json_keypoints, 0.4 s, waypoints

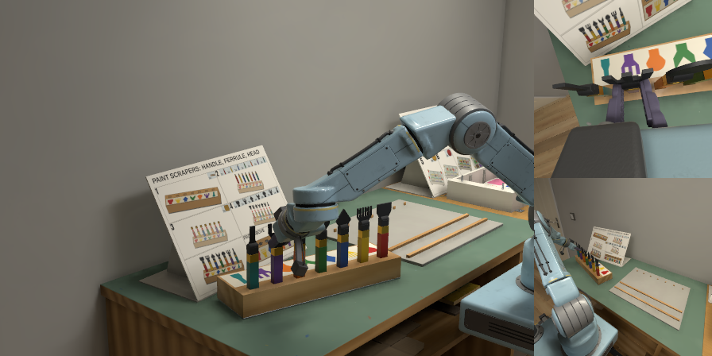R 457 519 1002, 73 -21 -65, -26 -96 1, 21. Base. Camera -519 1579 1526, 66 -70 -26, -73 -69 0
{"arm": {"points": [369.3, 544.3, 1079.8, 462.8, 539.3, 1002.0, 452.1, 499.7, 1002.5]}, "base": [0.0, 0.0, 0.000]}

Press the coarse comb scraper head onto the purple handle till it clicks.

{"arm": {"points": [369.0, 544.0, 1077.2, 460.1, 529.2, 999.8, 454.8, 509.8, 999.9]}, "base": [0.0, 0.5, 0.000]}
